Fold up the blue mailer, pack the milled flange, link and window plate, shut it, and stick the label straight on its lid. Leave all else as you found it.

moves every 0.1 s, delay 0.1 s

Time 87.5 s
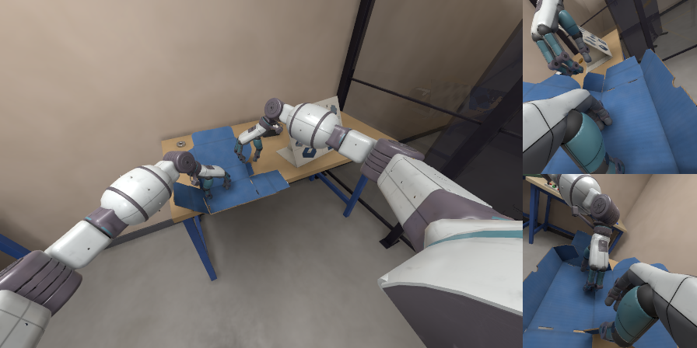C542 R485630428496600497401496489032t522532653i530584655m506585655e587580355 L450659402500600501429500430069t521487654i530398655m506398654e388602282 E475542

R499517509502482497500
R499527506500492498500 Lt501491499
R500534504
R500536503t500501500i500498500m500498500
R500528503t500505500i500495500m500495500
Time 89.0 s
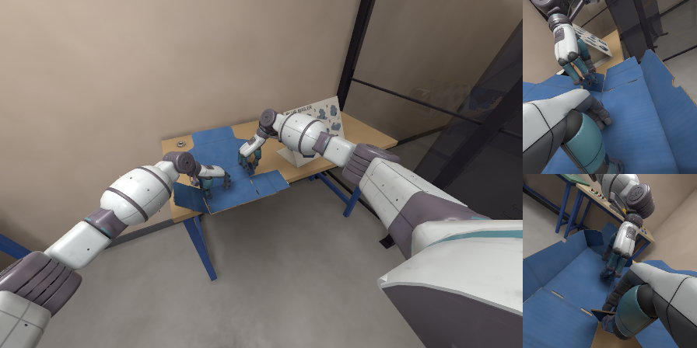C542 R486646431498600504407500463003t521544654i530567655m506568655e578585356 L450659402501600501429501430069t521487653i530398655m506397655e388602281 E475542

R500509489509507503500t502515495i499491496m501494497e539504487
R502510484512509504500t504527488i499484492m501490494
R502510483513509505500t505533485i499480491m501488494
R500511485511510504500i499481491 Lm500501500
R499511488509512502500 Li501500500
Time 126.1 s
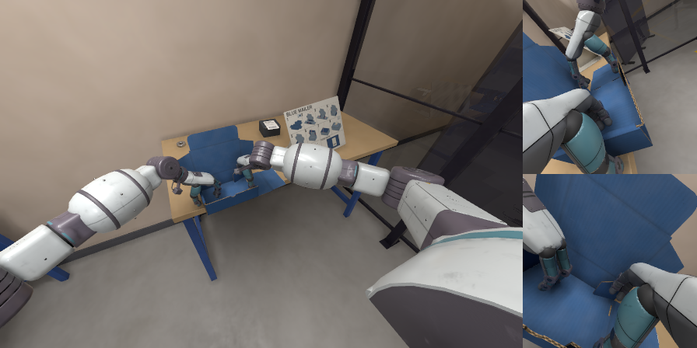C542 R481648411497600506456493589095t521501653i530620654m506613654e603594342 L440659390499600499423498436064t522483653i529399655m507399655e374594274 E475542

R494502498i500501499 Li501486500m498500501
R493502498t501502500i500497501m500499500 Lm498500501
R494503498t501510501i500491502m500497500 Li501487500m498501501
R495503498t501517501i500488502m500496500 Li501488500
R495503499i500490501
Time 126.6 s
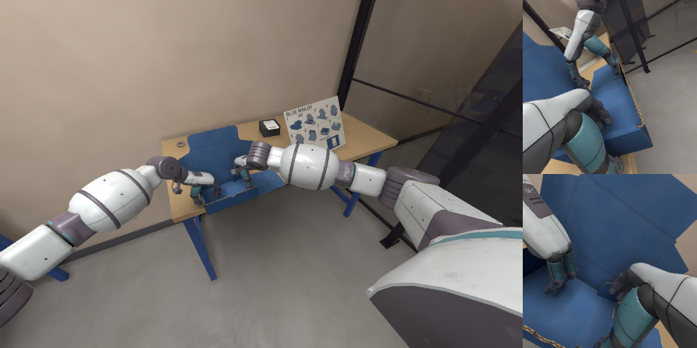C542 R479648409497600506456493589087t521505654i530615655m506611654e601595343 L440659390499600499423499436064t522483653i530398655m506399655e374594274 E475542

Rt500505500i500495500m501500500 Li501489500
R499500503t500504499i500495499m500495499 Lm499501501
R505486505t500506499i500494500m500495500e506489503 Li501490500
R510470506t500503499i500495499m500497500e510481504 Lm500501501
R511460506t500498500i500499500m500501501e511479504 Li501491501m500501501
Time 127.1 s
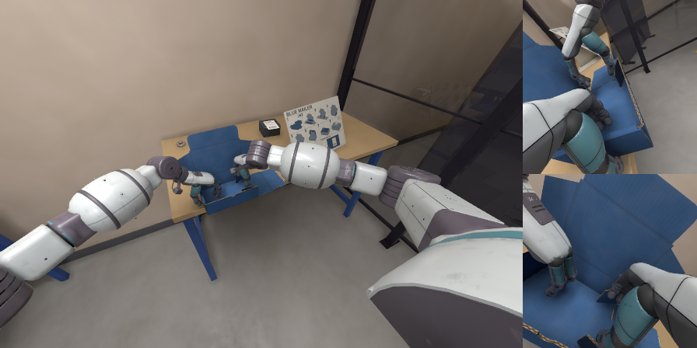C542 R480644409497600506456493589064t522519653i529603655m506605654e602594343 L440659390499600499423498436064t522483653i530398655m505400655e374594274 E475542

R509463504t500494500i500502500m500502500e508482504
R505477503t500492500m500499500 Li500492501m500502501
Rt500491500i500505500m500502500
Rt500493500i500505500m500503500 Li500492500
Li500493500
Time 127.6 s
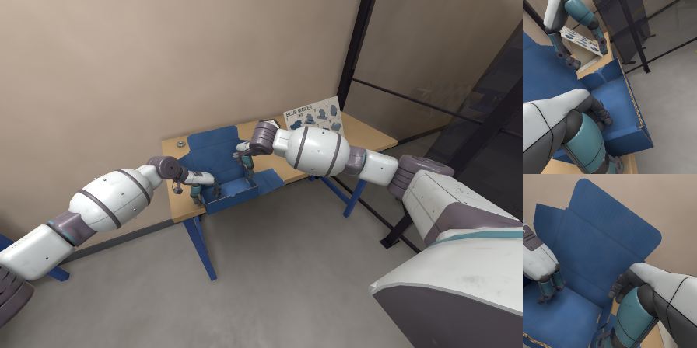C542 R483631410497600506456493589077t521509653i529607655m506607654e605587345 L440659390499600499424498436063t522483653i530399655m506401655e374594274 E475542

L500502503500500500500
Rt500499500
Li500499500
Li500506500m500499500
Li500508499m500499499
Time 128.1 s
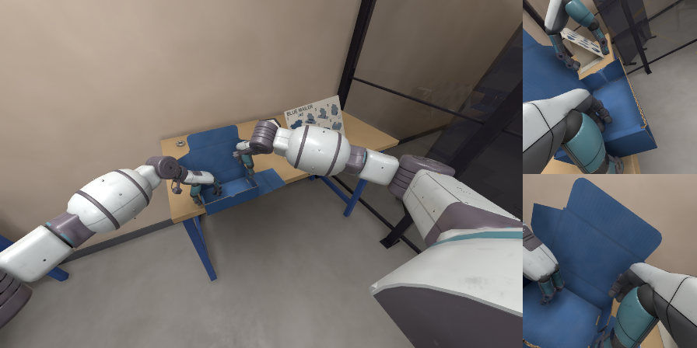C542 R483630409497600506456493589080t521508653i529608655m506608654e606587343 L441658390499600500424499436065t522483653i530395655m506402655e375594272 E475542

L500503498m500499499
Li500503500
Lm500499500
hold
hold
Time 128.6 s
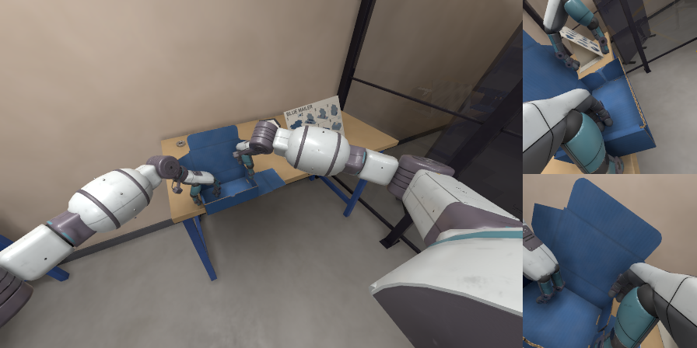C542 R483630409497600506456493589081t521507653i529608655m506608654e606587344 L440659390499600500424499436062t522483653i530401655m506401655e375594273 E475542

R501503499 L501503499499500500500
R501504497 L503509497498500500500
R501505496 L504514496498500501500
L503515495
hold
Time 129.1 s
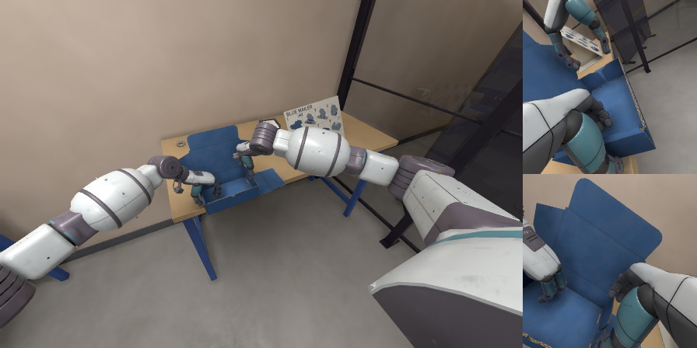C542 R483631409497600506456493589081t521507653i529608655m506608654e606587344 L441659390499600499424498435061t522483653i529403654m506401654e375594274 E475542

R500503501 Li502498500
hold
L501514496497501502500i502497501
Li502497501
R500500502
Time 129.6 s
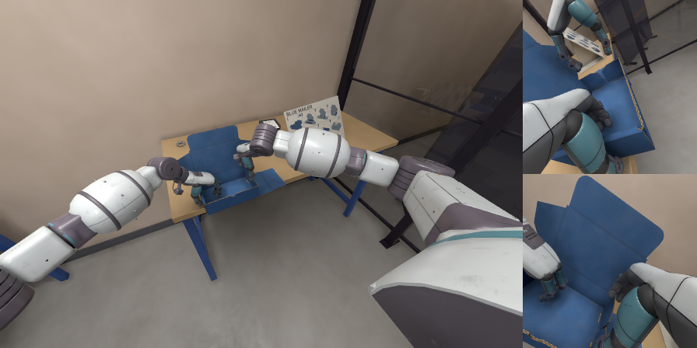C542 R483632408497600506456493589081t521507653i529608655m506608654e606587344 L441659390500600500424500435062t522483653i529402654m506401654e375595273 E475542

R499500503 Li503497501m500499501
R499500503
Li503496501
R500500502 Lm501499501
Li502496501
R505499502502502501500t500497500i500503500m500503500
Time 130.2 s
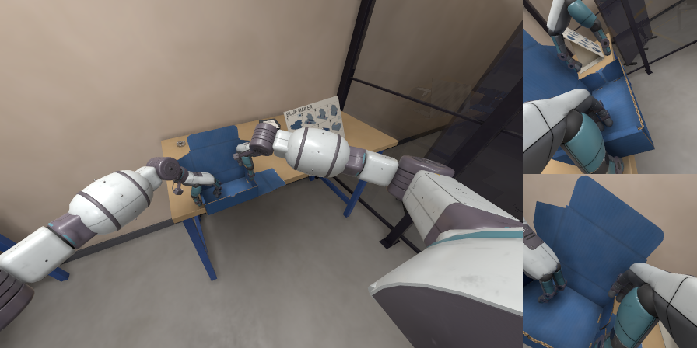C542 R483632409497600506456493589081t521507653i529608655m506608654e606587344 L441659390500600500424500435062t522483653i530401654m505401654e375595273 E475542

R520496504508509502500
R534493506514515503500
R539491507516517504500
R539491507517517504500 L502514497
R539492507517517504500e524500482 Li501496501
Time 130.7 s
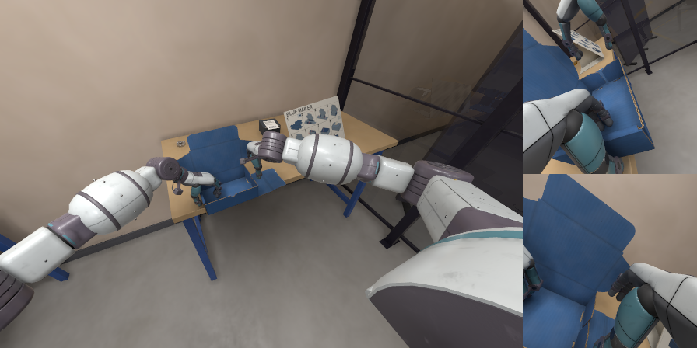C542 R496628412495596526476473593086t521505653i530611655m506611654e617588336 L441659390500600500424500435062t522483653i530401654m506400654e374595273 E475542

R538493507517517504500e520500484
R538494507517518504500e515503486 Lm500499501
R537501506515516503500
R534514506511511502500
R531527506506506500500 Li501496501
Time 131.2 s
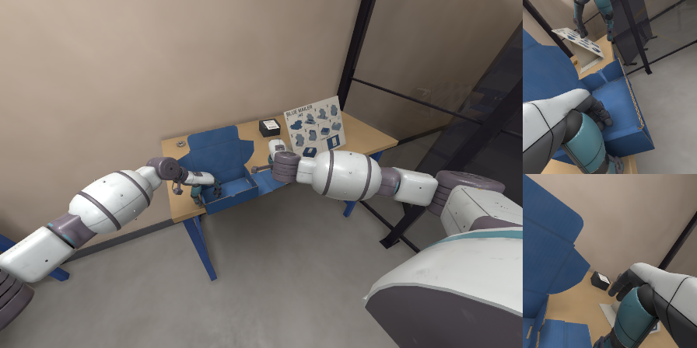C542 R517625416499585553506447585086t521505653i530611655m506611654e627589328 L441659390500600500424500435062t522483653i530401655m506400655e375595273 E475542

R529537505
R526543504e512499488
R521546504500500500500 Li500495501
R514547504
R505550503
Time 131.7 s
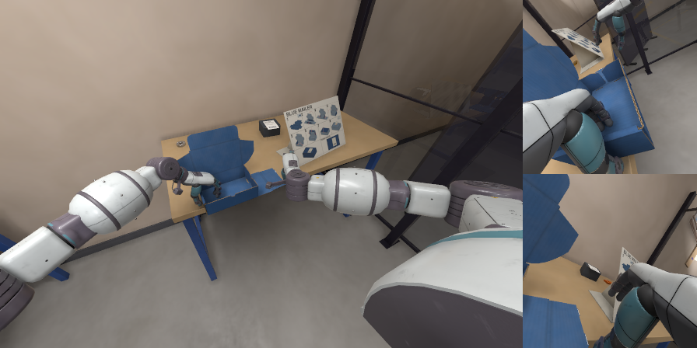C542 R530645418501583556509444582086t521505653i530611655m506611654e632591322 L441659390500600500424500435062t522483653i530401655m506401655e375595273 E475542

R498545507e488520500 Li501495500
R492529518
R488509525500500501500
R488488523499498503500
R492475515498496506500
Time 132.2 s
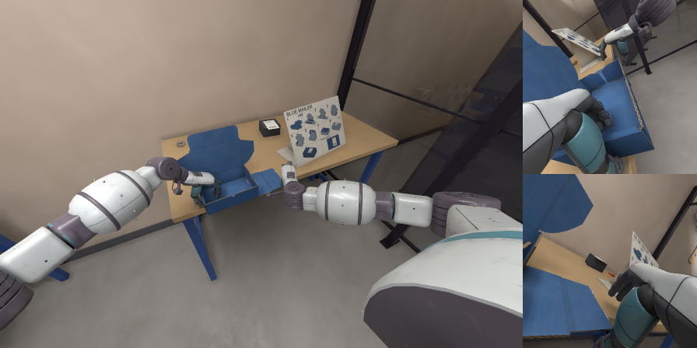C542 R528660424500583556509444582086t521505653i530611655m506611654e626598323 L441659390500600500424500435062t522483653i529402655m506401655e375595273 E475542

R495462508498494509500e514476502 Li502494500
R494458503497492511500t502501500e519470500 Li502495500
R489460501494489513500e519469499
R482465500491486513500t502502500 Lm500500501
R476470499489484511500
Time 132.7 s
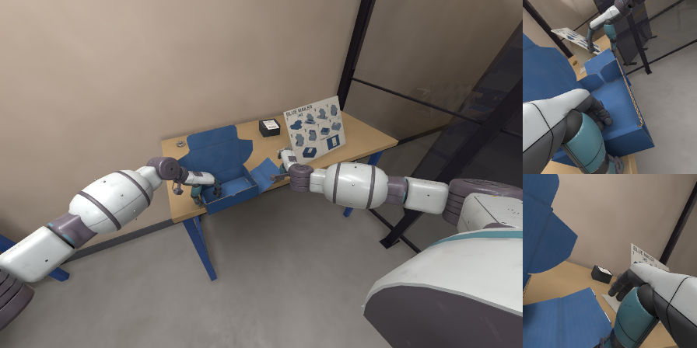C542 R521640427477584548505452587088t520502653i529611655m506611654e633584324 L441659390500600500424500435063t522483653i530399654m506400654e374595273 E475542

R471474498488483508500t502503500 Li501498501
R467478497488483505500
R462481495488483502500t502504501
R457485492489483500500t502503501e483488522 Li500499500
R460489491491486500500e481491521
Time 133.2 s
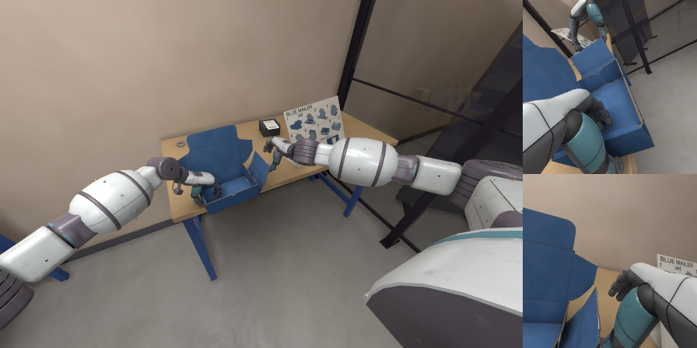C542 R506628424459588523484468593086t521505653i529611655m506611654e632577329 L441659390500600500424500435063t522483653i530399655m506400655e374595273 E475542

R477495495495492500500 Li500499500
R493499499t502500500 Li500500501
R501502501499500500500t501499500
hold
Rt501498500 Li501500500
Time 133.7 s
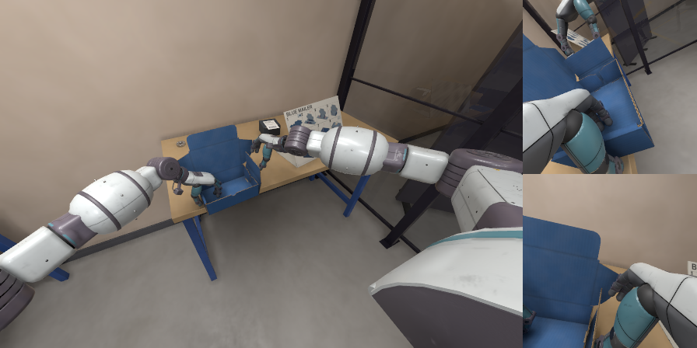C542 R495625420458590511472476593084t522507654i529611655m506611654e627575334 L441659390500600500424500435063t522483653i530400655m505401655e375595273 E475542

Li501500500
Rt500498500
R499503501t500497500 Li501501500m501499500
hold
R499503502
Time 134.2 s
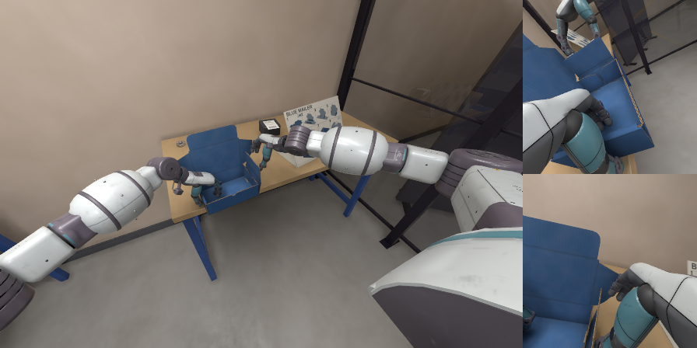C542 R495625420458590511472476593087t522504654i529611655m506611654e627575334 L441659390500600500424500435063t522483653i530400654m506401654e375595273 E475542

R499502502 Li501502501
Lm500499501
hold
R487502497497497501500
R471504490493493502500t500499499i500501499m500499500 Li501503501
R461508487489492500500t500503499i500498499m500498500
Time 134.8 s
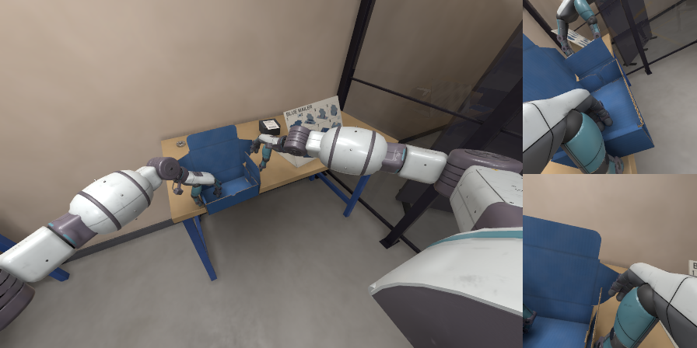C542 R493625420457590509470477593087t522504654i529611655m506611654e625575335 L441659390500600500424500435063t522483653i530400655m506401654e374595273 E475542

R462512487486495498500t500504500i500498500
R474514490486493494500t503516501i500490501m500493500 Li501502500
R490513495486489491500t503528499i500482500m500488499
R501508499492483492500t503532497i500479499m500487499
R505505502498478494500t500493500i500504500m500502501 Li501503500
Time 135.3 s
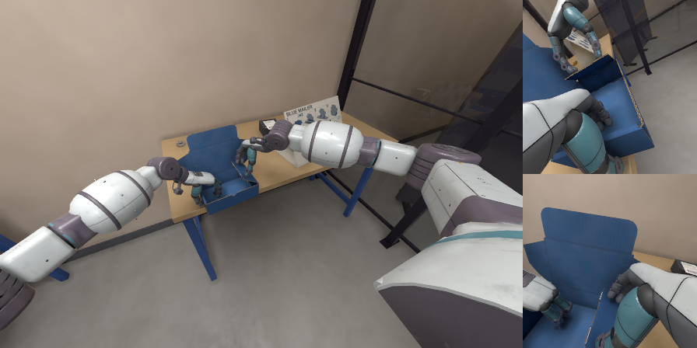C542 R480631412466592479453503588055t522524653i529598655m506601654e611576345 L442659390501600500424500435063t522483653i530400655m506401655e375595273 E475542

R506504502502476494500i501513500m500506501e491494508 Lm499499501
R505503503503476494500t499490501i501506500m500498500e489495508 Li501503500
R504503503504476495500t500499500i500502500m500495500e488498507
R503505502504477497500t500501500i500501500m500498500
R504507501507478500500i500502500
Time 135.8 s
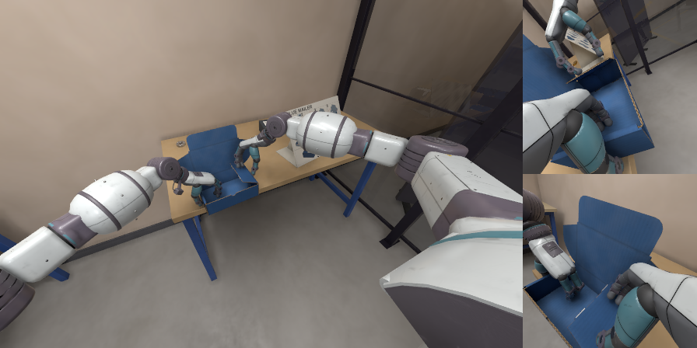C542 R483632412485595473423505564062t521518653i530602655m506599654e607574348 L441659390500600500424500435062t522483653i529400655m506401654e375595273 E475542

R505508500509478503500t500498500
R505509499511478505500i500498500
R504510498511479506500t500501500i500501500m500499500
R504510498510479507500t500504500i500496500m500496500 Li502503500
R503511498509479509500i500495500m500495500
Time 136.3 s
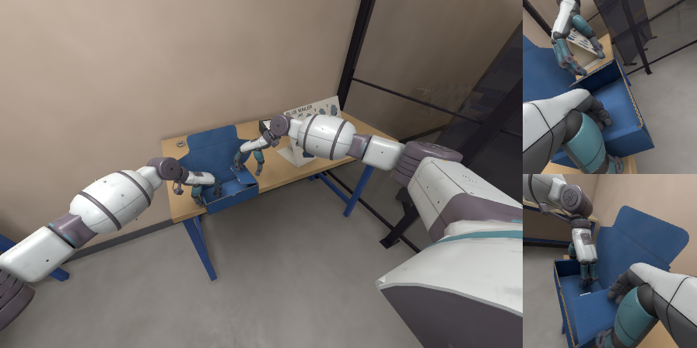C542 R485636412488598486404492528066t521516653i530604655m506601655e606579347 L441659390500600500424500435062t522483653i529400654m506401654e375595273 E475542

R502513498507480511500t500503500 Lm500498500
R502515498505480512500i500495500e494520495 Lm500498501
R501516499505480513500i500499500e490521496 Li501503501
R501516499504480514500t500506499i500497500m500498500e486523497
R500512499502486510500t501512498i500494499m500496499
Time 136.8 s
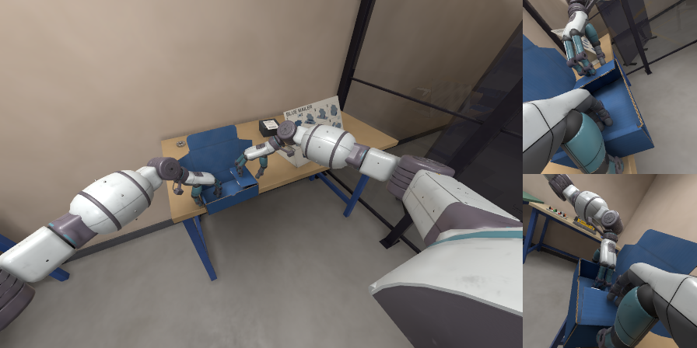C542 R486641411469595492407468485056t521520653i530598655m506595654e603591343 L441659390500600500424500435062t522483653i530401655m506401654e375595273 E475542

R499508500501494504500t500499500i500498500m500501500
R499503501 Li500503500
Rt500493501
R500503501499500499500t500497500m501502501
Rt500502500i500498500m500499501 Lm500498501
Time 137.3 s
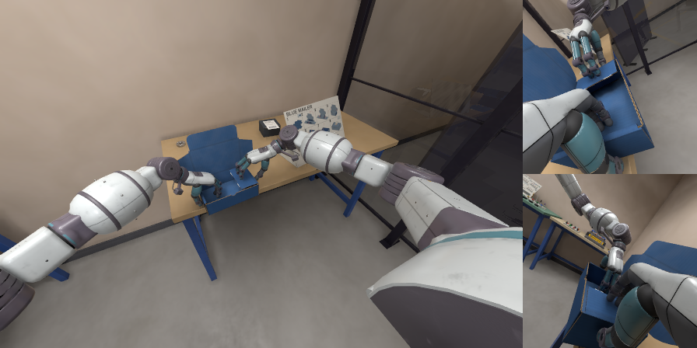C542 R486643410463592491411462476054t521521653i530596655m505595654e602593343 L441659390501600500424500435062t522483653i530401655m506401655e375595273 E475542

R498503502500497497500t500506500i500495500m500496501
R498504503501495496500m500495500
R497504504501494496500t500505500i500495500m500494500 Lm500497501
R498505505501494495500t500501500i500499500m500499500
R498504504501494495500t500505499i500497499m500498499
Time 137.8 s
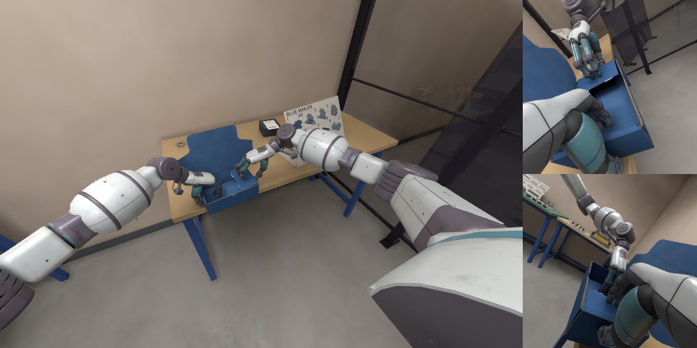C542 R486644411467594490411466471046t522525653i530590655m506592655e598592345 L442659390500600500424500435062t522483653i530401655m506401654e375595273 E475542

R498504504501495495500
R498504504501495496500
R497504503501495495500i500499500m500498500
R497505502503497491500
R496506501505499488500
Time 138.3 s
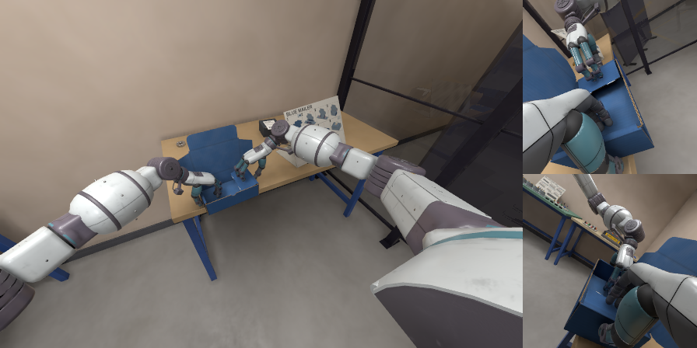C542 R485645412476596489412473461040t522529653i530588654m506591654e592590349 L441659390500600500424500435062t522483653i530401655m506401654e375595273 E475542

R496507501506500486500
R497507501506500486500e494486508
R498508501505500488500 Lm501497501
R499508501504500490500 Li500504500
R500509501504500491500
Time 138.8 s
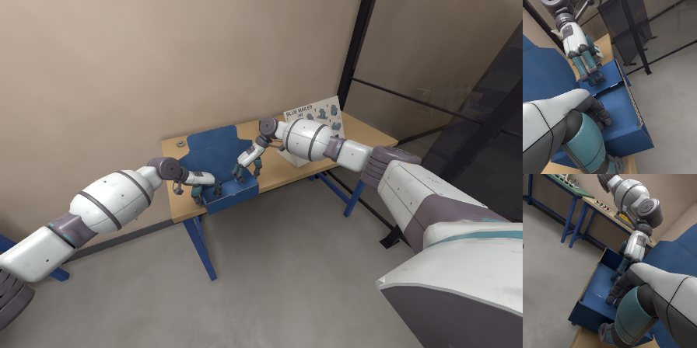C542 R485648412498600499409498459039t522530652i529587654m506590654e589584353 L442659390500600500424500435062t522483653i530400655m506401654e375595273 E475542

R500508502504500491500
R500508503503500493500
R500507503501500496500
R502507503501500497500
R503508503501500497500
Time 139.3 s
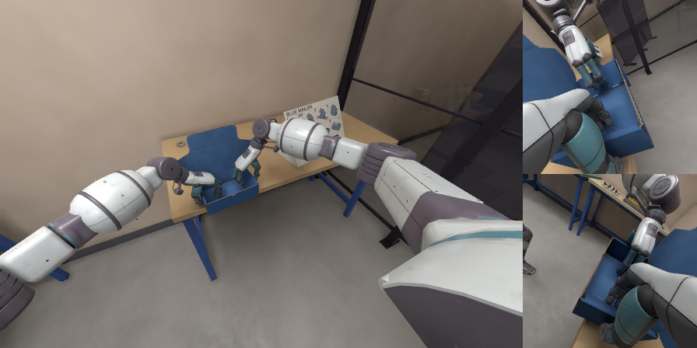C542 R485651413511599505410512459038t522530652i529587654m506590654e586583354 L442659390500600500424500435063t522483653i530401655m506400654e375595273 E475542

R503508503t500502500i500498500m500498500 Lm500498501
R503508504499500500500
R503507504499500502500t500502500m500498500
R502507503499500503500t500502500i500498500m500498500
R502506504498498504500t500502500m500498500
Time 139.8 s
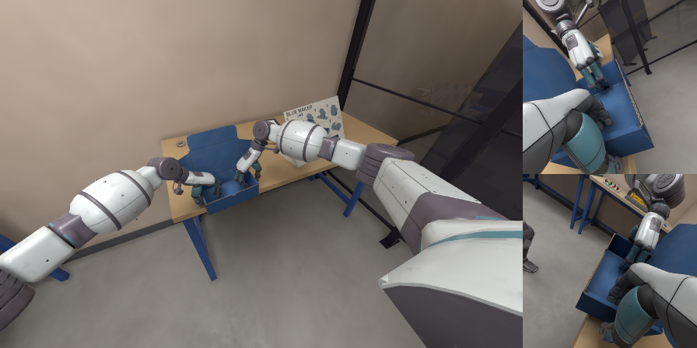C542 R487654413512599505410513459036t522531652i530586654m506589654e586584354 L442659390500600500424500435062t522483653i530401655m506400654e375595273 E475542

R503507504497496505500
R503507505496495506500 Li500504500
R502507505496496506500
R502506504498498504500i500497500m500498500
Rt500502500i500496500
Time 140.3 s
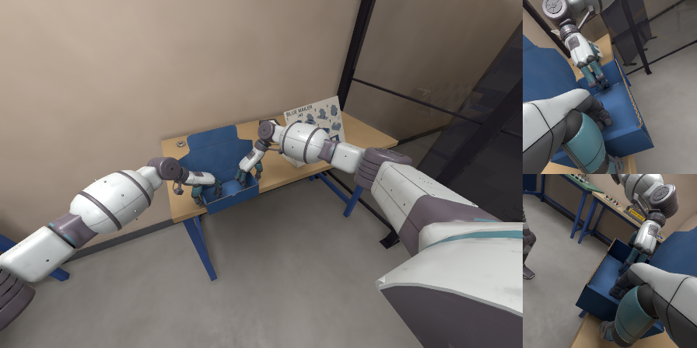C542 R487655414501600500412501453034t522533652i530587654m506589654e585587353 L442659390500600500424500435063t522483653i530400655m506400654e375595273 E475542

Rt500503499i500495499
Rt500503499i500494499m500497499 Lm500499501
Rt500503499i500494499
R502504503499500502500t500503499i500493499m500497499 Li500505500
R503503503498500504500t500503500m500496500
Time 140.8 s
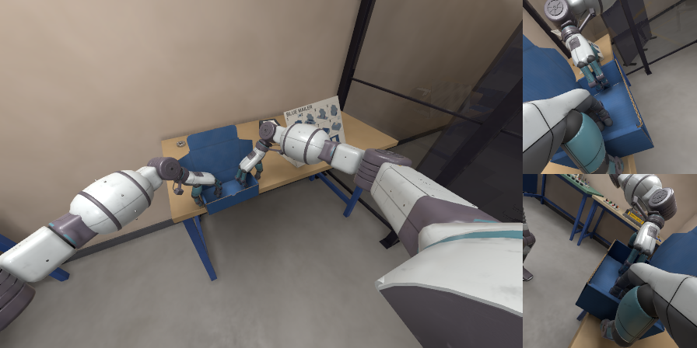C542 R487655414499600500412499452030t522537652i530587654m506588654e585588353 L442659390500600500424500435063t522483653i530401655m506400654e375595273 E475542

R503503504497500505500t500505499i500491498m500495499
R504503504497500505500t500505499i500490498m500494499e501501499
R504502504496500507500t500506499i500489498m500494499
R505501504495500509500t500505499
R505502504494500510500t500505499i500488498m500493499
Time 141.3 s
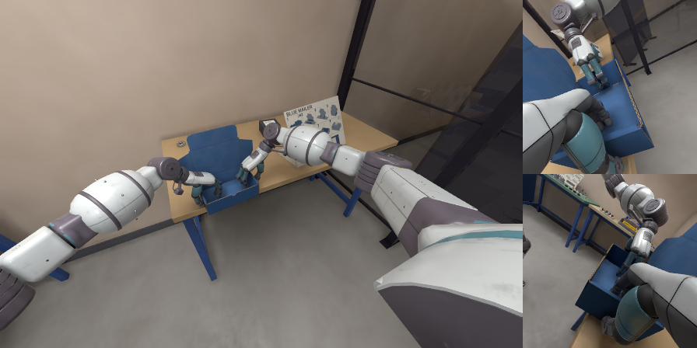C542 R487656415489599494413488452023t522543651i530585654m506586654e586589352 L442659390500600500424500435062t522483653i530401655m506400654e375595273 E475542

R505502505495501508500t501506498i499487497m500492498
R504502504499501500500t501507498i499486496m500491497
R502502503504500493500t501508498i499485496
R501502502506500489500m501491497
R502503503506500489500t501510497i500485496 Lm500500501
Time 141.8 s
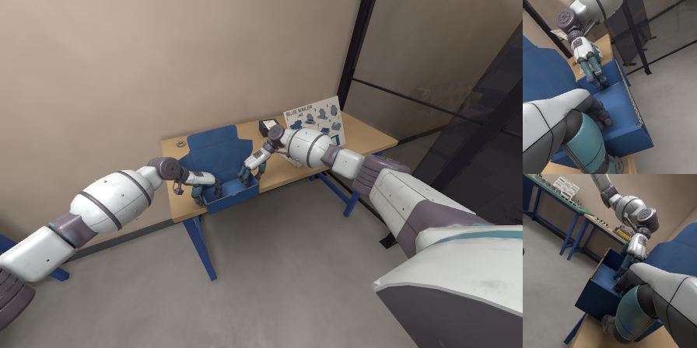C542 R488656415484598491414481453020t522544650i530584654m505585655e585591351 L442659390500600500424500435063t522483653i530401655m506400654e375595273 E475542

Rt501511497i500484496
R504504504501500497500t501512496m500491497
Rt501513496i500483496
Rt502514495i500483495 Lm500501501
R504505504501501498500i499482495m500490497
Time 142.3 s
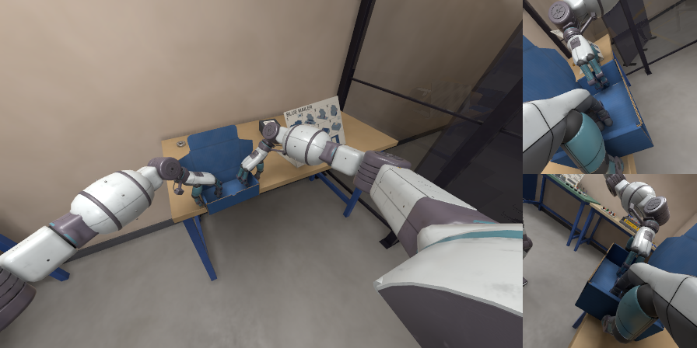C542 R487655415493600496413492452019t522544651i530583655m506584654e585589353 L442659390500600500424500435063t522483653i530400655m506400655e375595273 E475542

R502506503503501494500t502515494
R501508502505500491500t502516494i499481495
R500510501505500489500t502518493m501490497 Li501506500m501502500
R500512501505500489500t502520493i500481495e496491505
R499514501506500488500t502521492i500481494m501491497
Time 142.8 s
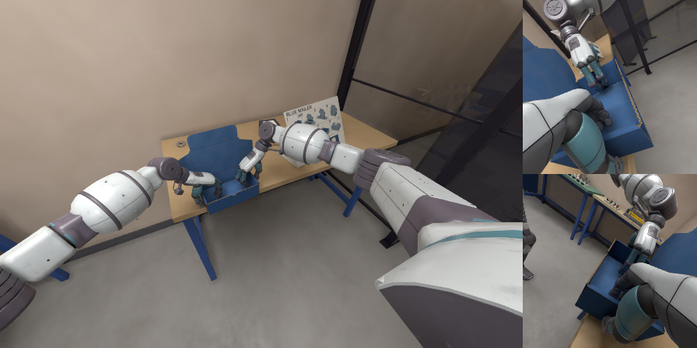C542 R486656415503600502412504452020t522541652i529581654m506582653e584585355 L442659391500600500424500435063t522483653i530400655m506400655e375595274 E475542

R500515502506500489500
R502515502504500492500t502525490m500491498
hold
Rt503529489i499483495
Lm500502501
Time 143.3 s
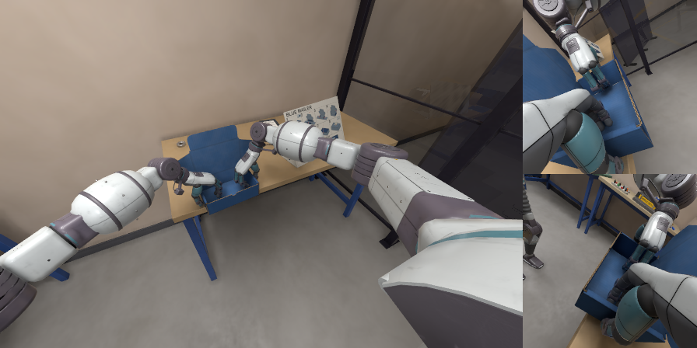C542 R486656415513599508413515453017t522539652i530576652m506578652e582583356 L442659391501600500424501435062t522483653i530401655m506400654e375595274 E475542

Li501506500
R501511503499500500500t502520493i500491498m500498500
R500510502498500502500t502514496i501495500m500501501
R498504501498500503500t501508498m500501501
R498503501498500503500t500503500i500499500m500502501 Li501503500m499499501
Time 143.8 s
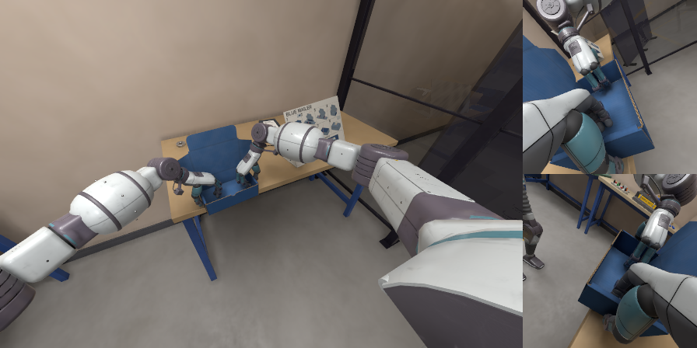C542 R487657415512599507413514453006t522547650i529571651m506574651e582584355 L442659390501600500424500435061t522484653i530403654m506403654e374595273 E475542

R498502500498500503500t500499501i500501501m500502502 Lm499498501
R498501500498500503500t499497501i500503501m500503501 Lt499499500i501502501
R498500501498499504500t500499501i500502501m500501501 Lm499497501
R498500501498499504500t500499501i500502501
Rt499493502i500506502m500502502 Li501502500
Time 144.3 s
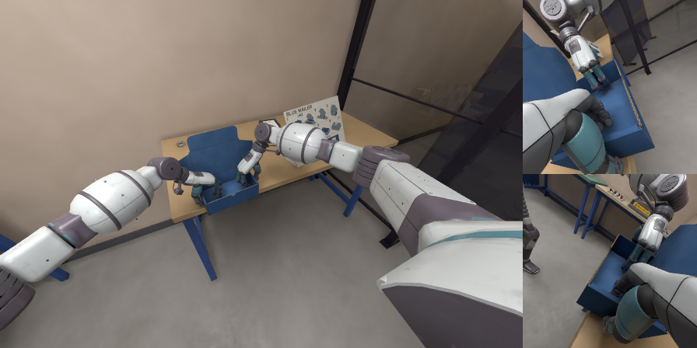C542 R486657414506600503412507452013t522542652i530574653m506577653e584585354 L442659390500600500424500435061t521483653i530402655m506402655e375595273 E475542

Ri500505501m500503501
Rt499494501 Li500502500
Rt500499500m500501500 Lm499497500
R500501501 L500501501500500500500
Li500501500
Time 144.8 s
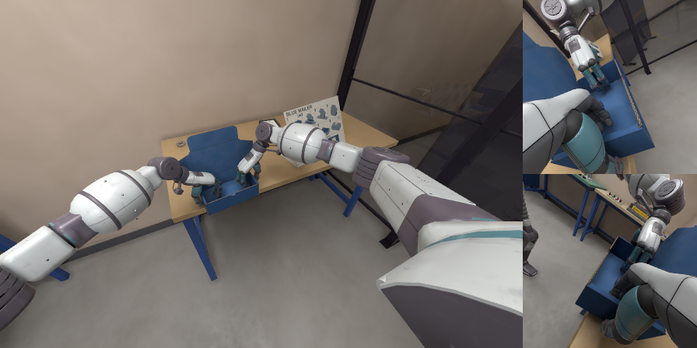C542 R486657414504600503413505452023t521535653i530579654m506580655e584586354 L442659390500600500424500435061t521483653i530402655m505401654e374595273 E475542

Lm501500500
Li500498500m501501500
Lm501502500
R500504499 Lt501500500
hold
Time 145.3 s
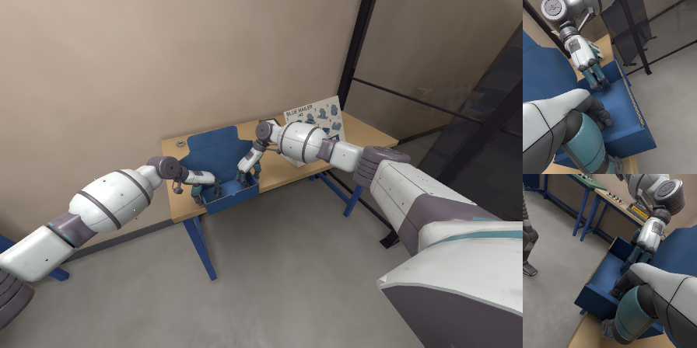C542 R486656414504600503413505452023t521536653i530579654m506580655e584585353 L442658390500600500424500435062t521483653i530402655m506400655e375595272 E475542

hold
hold
L500503499
hold
R501503498 L500505498
R502503497 L501510497500499499500
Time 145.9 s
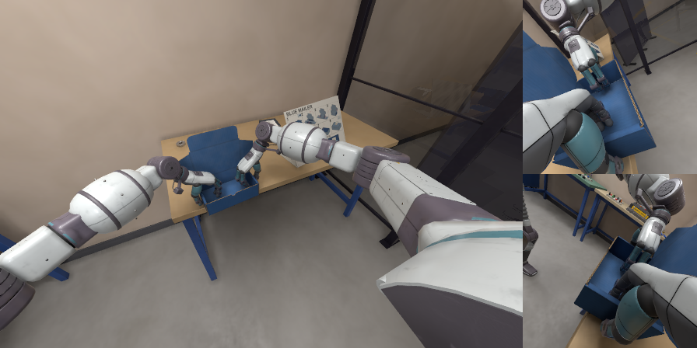C542 R486656414504600503413505452023t521536653i530579654m506580655e584586353 L442659390500600500424500435062t522483653i530401655m506401655e375595272 E475542

R502503497 L501510497
L501510497499500500500i500499500
L501509498
Li500499500
R500501501
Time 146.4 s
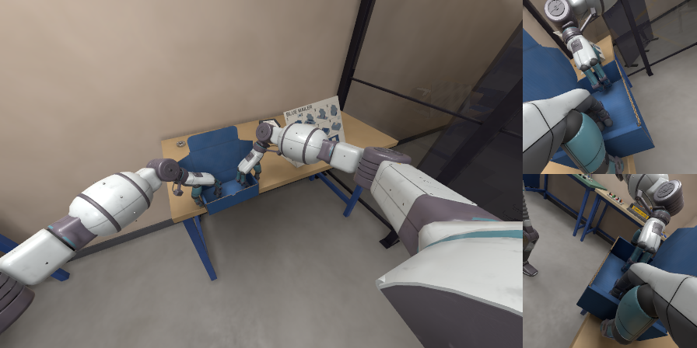C542 R487657414505600503412505452023t521536653i530579654m506580655e585586353 L442659390502600501424502434061t522483653i529402654m506401654e375596272 E475542

Li500498500
Li501498500
R501499500
Li501498501m500499501
Li501497501
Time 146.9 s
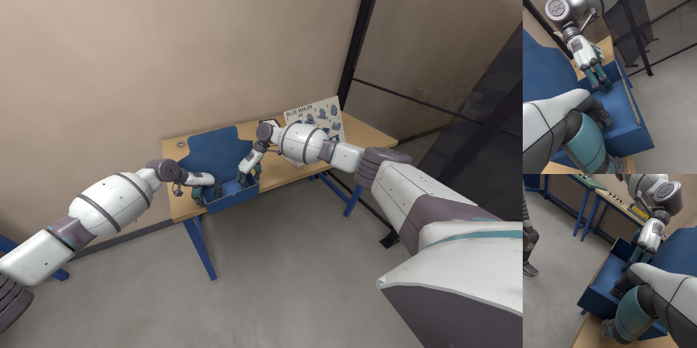C542 R487656413505600502412505452023t521536653i530579654m506580655e585586353 L442659390502600501424503435061t522483653i529402654m506401654e375596271 E475542

hold
hold
R499500501t500503500i500499500m500498500 L502491497
R500499501t500506500i500496500m500495500 L503473495
Rm500495500 L502457497i501500500e490478503
R500497500t500505500i500496500m500495500 L501454497i500501500e490476504
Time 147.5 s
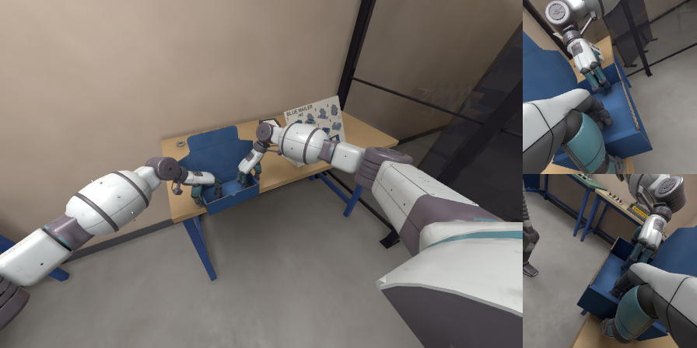C542 R487656413505600502413505452019t521538653i530578654m506578655e586586352 L443654388502600500424501435063t522483653i530399655m506400655e373594270 E475542

R500501498t500505500i500496500m500495500 L502457497i499502500m500501500e492479504
R500501499t500505500i500496500m500495500 L502461497e494482503
Rt500500499i500495500m500494500 L500474499
R500500500t500499499i500495500m500500499 L500492500
R500502499i500495500
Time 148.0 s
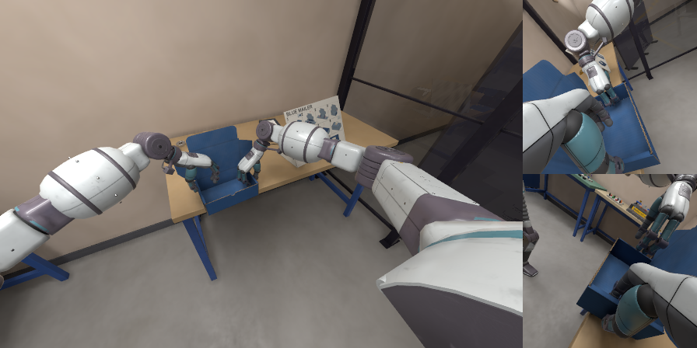C542 R487655413504600503413505452008t521543654i530572655m506571656e585585353 L443633387501600500424501435062t522483653i530401655m506401655e369584272 E475542

R499499501t500502500i500499500m500498499 L498500500500498500500
R495498509500502500500t502515496i500493497m500493498 L486488498501491499500
R490501515500503500500t503528490i499485493m501489496 L474480494502483498500
R486501517500503500500t505536484i499479490m501487494 L468476493503479498500
R486500518500503499500 L467475493503478498500
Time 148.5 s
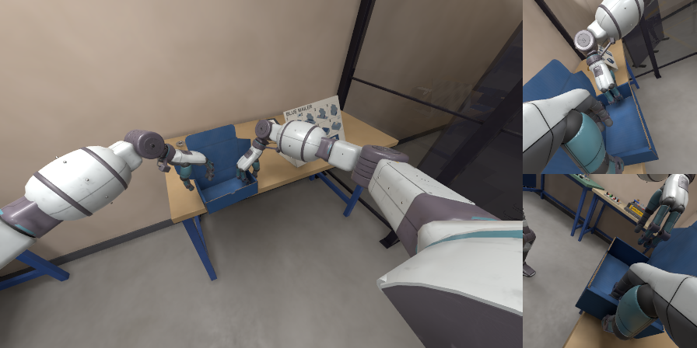C542 R484655416504600502411505454004t521544653i530568654m506569654e581585354 L437628386502600501433502426062t522483653i529401655m506401655e364582268 E475542

R487501519501503499500t505534485 L468473495503478498500
R488502518501503500500t504526490i501484493m500490496 L469472498503479499500t500502500i500498500m500498500
R493502511t501509498i501494498m500497499 L468469503503482499500t500505500i500495500m500495500e487485487
R498501504t500499500i501500500m501500500 L467466507502486500500t500507500i500494499m500494499e489482492
Ri500501500m501501500 L466462511502489500500t500505500e493481498
